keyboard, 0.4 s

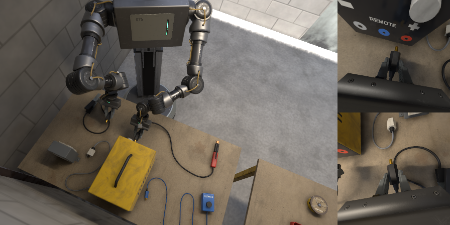R -257 1146 515, -16 85 -51, -95 0 30, 25. L -81 1171 404, -19 85 -49, -93 0 36, 25. Base. Camera 1238, 8 90 43, 100 -9 0

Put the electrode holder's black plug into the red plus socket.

R> x25 L> a20 f3 s8 e1 x25
